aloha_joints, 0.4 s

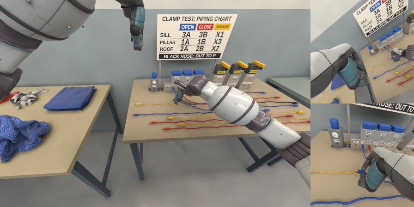R joints 79 46 -51 105 41 -74 77, 815 -192 50, 9 36 -93, 93 -37 -5, 0, tips 24 42 133, 27 69 136, 9 54 81. L joints 122 29 -56 113 67 -115 70, 655 22 429, 0 0 -100, -100 0 0, 13, tips 24 -34 133, 26 -81 135, 8 -55 93. Torso joints 418. Base. Head -4 40. Camera 228 -6 529, 76 -5 -64, -7 -100 0
[2.125, 0.498, -0.969, 1.973, 1.168, -2.006, 1.225, 0.11, 0.024, -0.034, 0.133, 0.026, -0.081, 0.135, 0.008, -0.055, 0.093, 1.379, 0.809, -0.882, 1.840, 0.710, -1.293, 1.338, 0.00, 0.024, 0.042, 0.133, 0.027, 0.069, 0.136, 0.009, 0.054, 0.081, 0.418, 0.000, 0.000, 0.000, -0.070, 0.699]

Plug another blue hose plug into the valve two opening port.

[2.125, 0.498, -0.969, 1.973, 1.168, -2.006, 1.225, 0.11, 0.024, -0.034, 0.134, 0.026, -0.081, 0.135, 0.008, -0.055, 0.093, 1.415, 0.735, -0.856, 1.757, 0.640, -1.477, 1.547, 0.00, 0.025, 0.050, 0.130, 0.029, 0.061, 0.131, 0.009, 0.055, 0.079, 0.418, 0.000, 0.000, 0.000, -0.071, 0.699]
